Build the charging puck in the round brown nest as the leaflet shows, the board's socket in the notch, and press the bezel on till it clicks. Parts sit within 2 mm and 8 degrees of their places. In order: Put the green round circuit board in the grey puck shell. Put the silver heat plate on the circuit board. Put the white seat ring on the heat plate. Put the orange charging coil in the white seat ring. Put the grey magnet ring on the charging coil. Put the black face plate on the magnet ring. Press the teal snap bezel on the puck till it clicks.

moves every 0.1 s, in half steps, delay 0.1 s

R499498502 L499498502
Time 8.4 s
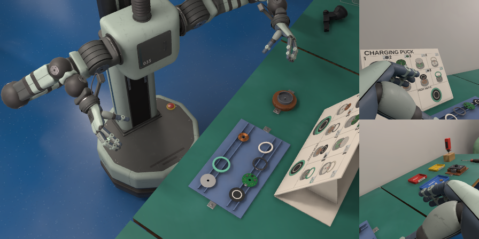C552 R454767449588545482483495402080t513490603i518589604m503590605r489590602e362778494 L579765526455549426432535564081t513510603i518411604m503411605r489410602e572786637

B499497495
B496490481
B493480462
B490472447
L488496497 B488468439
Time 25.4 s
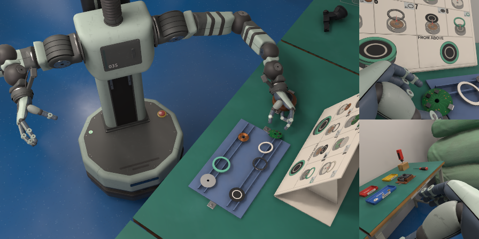C552 R395767452579545459456495410080t513490603i518589604m503590605r489590602e319778521 L583814486460555427416509553030t513490604i513432605m505464562r491466555e559793601

L493514486
L496510494
L498508499
L498502499501500498500
hold
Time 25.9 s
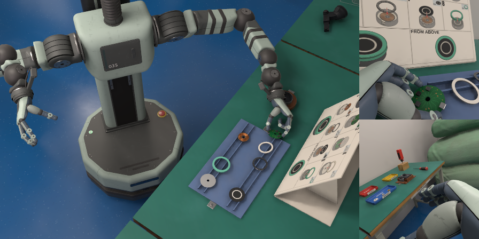C552 R395767452579545459456495410080t513490603i518589604m503590605r489590602e319778521 L582818483460556427415509553030t513490604i513432605m505464562r491466555e560791599

hold
hold
hold
hold
L497498501
hold
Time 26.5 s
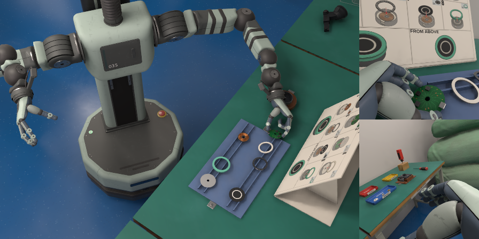C552 R395767452579545459456495410080t513490603i518589604m503590605r489590602e319778521 L582818483461556427415509553030t513490604i513432605m505464562r491466555e561790599

hold
Lt500498500i500501500
Lt500495500i500504500
Lt500492500i500508500
Lt500495500
Lt499500500i500501500
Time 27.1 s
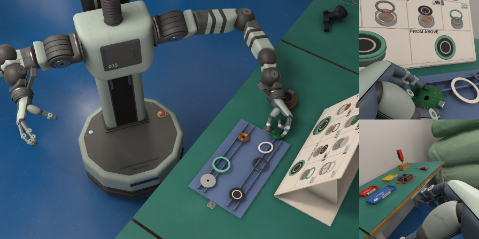C552 R395767452579545459456495410080t513490603i518589604m503590605r489590602e319778521 L581817483461556427415509553022t513485604i513436606m505464562r491466555e561790599

Lt499497499i500504499m500500499r500500499
Lt499498500i500502500m500500497r500500498
L498496504
L499488506m500500497r500500498
L500478504m500500498r500500498
L499470502i500502499
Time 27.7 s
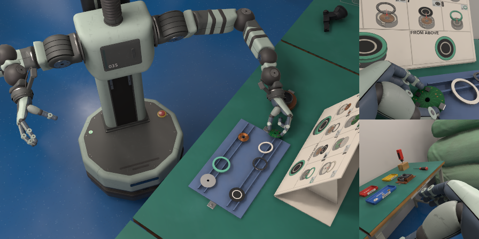C552 R395767452579545459456495410080t513490603i518589604m503590605r489590602e319778521 L582816484460556427415509553021t512484605i513437606m505463558r491466552e560791600

L497476501m500500499r500499499
Lr500499499
L499496502
hold
hold
L502492505500502500500
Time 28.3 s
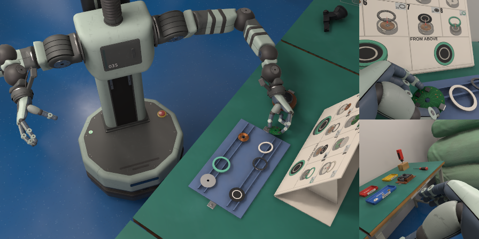C552 R395767452579545459456495410080t513490603i518589604m503590605r489590602e319778521 L581813484461556427416509553022t512484605i513437605m505463558r491465551e560791600

L505482509501504498500
L512474523503510497500
L522472540506516496500
L530476552511524494500
L531480555515530491500
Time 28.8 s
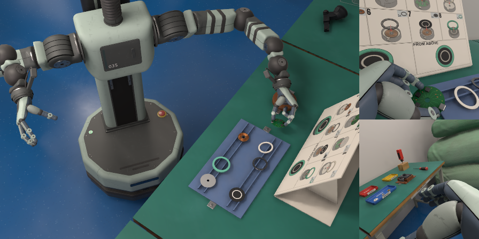C552 R395767452579545459456495410080t513490603i518589604m503590605r489590602e319778521 L586807492454561435423508563022t512484605i513437605m505463558r491465551e560791601

L530484552516534489500
L527488549516536489500
L526490546516536489500
L528490547516536489500i500503500
L530494552515534491500t500497499m500500499
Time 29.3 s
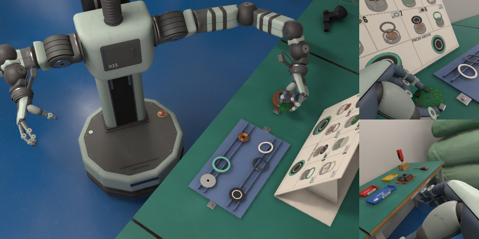C552 R395767452579545459456495410080t513490603i518589604m503590605r489590602e319778521 L593805505444573462447504585022t512484605i513437605m505463558r491465551e563778594

L530496557515532491500t501496499i501504500r500500499
L528498556512526492500t501495499i501505499m500499498r500500498
L527498553507518494500e495448441
L521500542503510497500t500498500i500503500e495468465
L513500530i500502500
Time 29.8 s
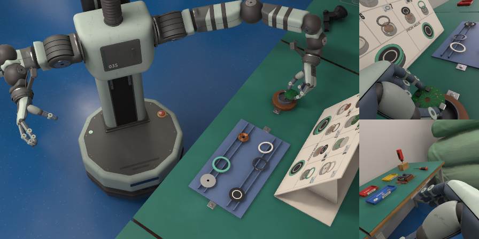C552 R395767452579545459456495410080t513490603i518589604m503590605r489590602e319778521 L601805519442579480466499594022t513484604i513437605m505462555r491465549e563763580

L506502516m500501501r500500501
L501502507501500498500t500498500
hold
Lm500500501r500500501
hold
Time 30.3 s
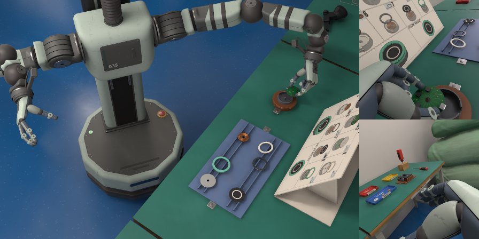C552 R395767452579545459456495410080t513490603i518589604m503590605r489590602e319778521 L602806521442579480466499594022t513485605i513437605m505463557r491465550e563763579

hold
L490500498
L480504496
L472508494
L469514495
L477514497498500499500
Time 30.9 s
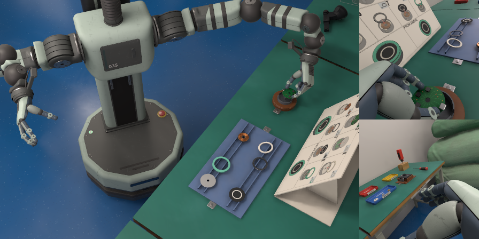C552 R395767452579545459456495410080t513490603i518589604m503590605r489590602e319778521 L597808520443579480466499594022t513485605i513437605m505463557r491465551e563768586

L487512499
L494508499
hold
hold
hold
L499500502501500498500
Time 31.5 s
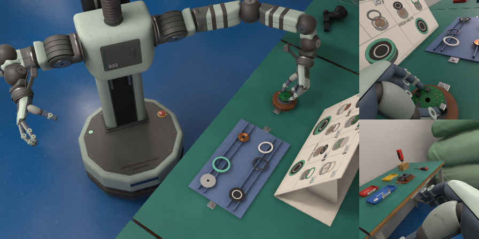C552 R395767452579545459456495410080t513490603i518589604m503590605r489590602e319778521 L595810519443579480466499594022t513485605i513437605m505463557r491465551e563771589

L498502504
L498504504501498498500
L499504502
L499502502
hold
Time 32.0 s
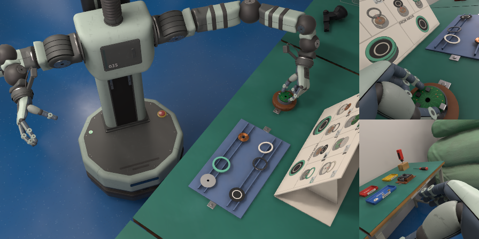C552 R395767452579545459456495410080t513490603i518589604m503590605r489590602e319778521 L596811520444580480465499594022t513485605i513437605m505463557r491465551e563772590

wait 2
Lt500499500i500501500
Lt500501500i500499500m500500502r500501502
Lt500503500i500497500m500500505r500501504
Li500496500r500501504
Lm500500503r500500503
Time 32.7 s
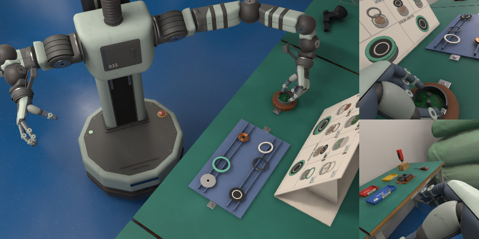C552 R395767452579545459456495410080t513490603i518589604m503590605r489590602e319778521 L596811520444580480465499594024t513486605i513436605m505463560r491466553e563772590

hold
L497496501t500501500
L497492501
L497486501
L499480502
L499482502
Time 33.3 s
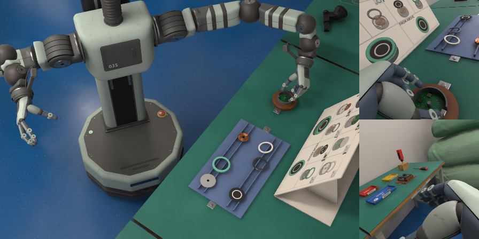C552 R395767452579545459456495410080t513490603i518589604m503590605r489590602e319778521 L595810520444580480465499594027t513488605i513434605m505463562r491466555e563770589

L497490501
L497496501
hold
hold
L493494495
L488488488
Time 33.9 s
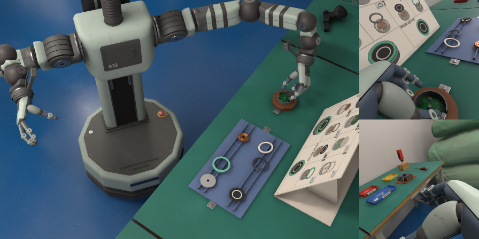C552 R395767452579545459456495410080t513490603i518589604m503590605r489590602e319778521 L595808520444580480465499594027t513488605i513434605m505463562r491466555e563770589

L474486476
L462488462500498500500
L449490447497496501500
L437490434497494501500
L431492427497490501500
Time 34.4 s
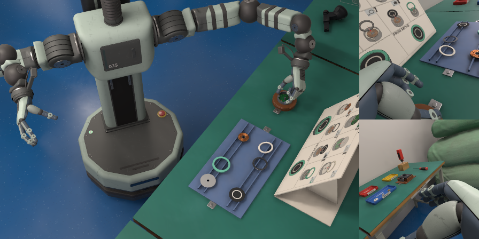C552 R395767452579545459456495410080t513490603i518589604m503590605r489590602e319778521 L586805509444580478463499593027t513488605i513434605m505463562r491466555e563774592

L428494425498488504500
L428496425498488504500
L427498423497486503500
L427500423496484505500
L428500425496484505500
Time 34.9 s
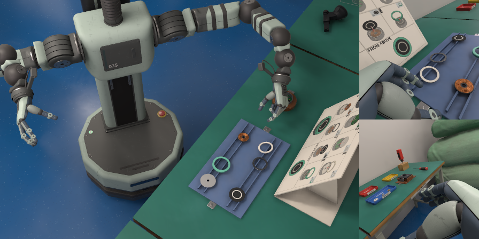C552 R395767452579545459456495410080t513490603i518589604m503590605r489590602e319778521 L567804488445578471453500588027t513488605i513434605m505463562r491466555e563771589

L428500425496482505500
L428502425496482505500
L428504425497484503500e494462432
L428504423497484503500
L428504423497486503500
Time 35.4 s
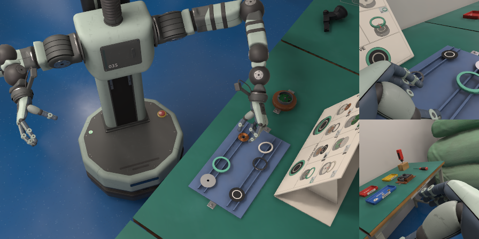C552 R395767452579545459456495410080t513490603i518589604m503590605r489590602e319778521 L548805467447576461441500580027t513488605i513434605m505463562r491466555e562760573

L430506426497488503500
L432508429498490504500
L440510437499492502500
L450510448
L463512460497496501500
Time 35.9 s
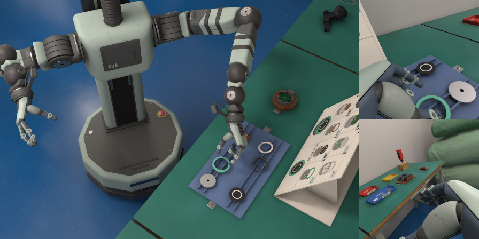C552 R395767452579545459456495410080t513490603i518589604m503590605r489590602e319778521 L531807447450574455433500575027t513488605i513434605m505463562r491466555e555753552

L475512476
L486512487
hold
hold
hold
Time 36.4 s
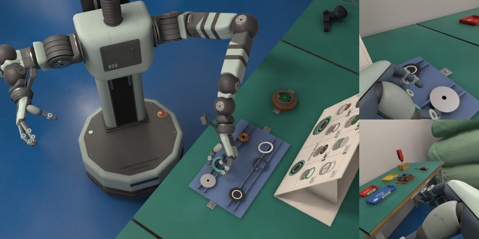C552 R395767452579545459456495410080t513490603i518589604m503590605r489590602e319778521 L526810442450573454432500574027t513488605i513434605m505463562r491466555e553753547

hold
hold
L504500502
hold
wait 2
L493498495
